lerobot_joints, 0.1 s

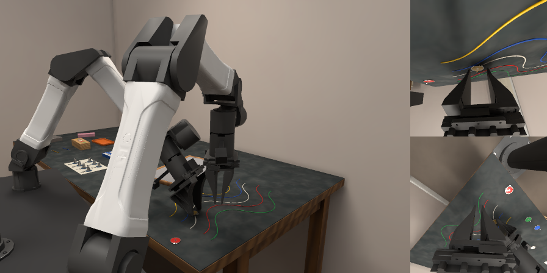R joints 27 29 84 67 90 -17, 379 -151 107, -1 0 -100, -70 72 0, 12. L joints 38 30 112 -1 72 -28, 409 -14 15, 28 -60 -75, 94 33 9, 34. Camera -28 -618 394, 60 77 -23, 79 -61 1
{"right_j1.pos": 27.1, "right_j2.pos": 28.7, "right_j3.pos": 84.4, "right_j4.pos": 67.4, "right_j5.pos": 90.0, "right_j6.pos": -17.2, "right_grip.pos": 16, "left_j1.pos": 38.2, "left_j2.pos": 30.2, "left_j3.pos": 112.5, "left_j4.pos": -1.0, "left_j5.pos": 72.5, "left_j6.pos": -28.5, "left_grip.pos": 46}

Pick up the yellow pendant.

{"right_j1.pos": 27.1, "right_j2.pos": 28.7, "right_j3.pos": 84.4, "right_j4.pos": 67.4, "right_j5.pos": 90.0, "right_j6.pos": -17.2, "right_grip.pos": 16, "left_j1.pos": 38.2, "left_j2.pos": 30.1, "left_j3.pos": 112.5, "left_j4.pos": -0.5, "left_j5.pos": 72.5, "left_j6.pos": -28.5, "left_grip.pos": 46}
